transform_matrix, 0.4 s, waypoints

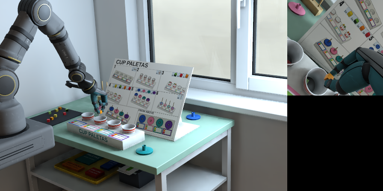R 512 37 97, 0 0 -100, 100 -5 0, 2, tips 13 30 104, 13 51 105, 6 37 59. Base. Camera -589 -1165 640, 72 63 -29, 64 -76 -6
matrix: 0.055 0.999 0.000 0.512 0.999 -0.055 0.002 0.037 0.002 0.000 -1.000 0.097; gripper: 0.002; thumb: 0.013 0.030 0.104; index: 0.013 0.051 0.105; middle: 0.006 0.037 0.059
base: 0.000 0.000 0.000

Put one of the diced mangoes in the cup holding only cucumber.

matrix: 0.048 0.999 -0.002 0.513 0.999 -0.048 0.003 0.032 0.003 -0.002 -1.000 0.095; gripper: 0.000; thumb: 0.013 0.033 0.104; index: 0.013 0.049 0.104; middle: 0.006 0.037 0.058
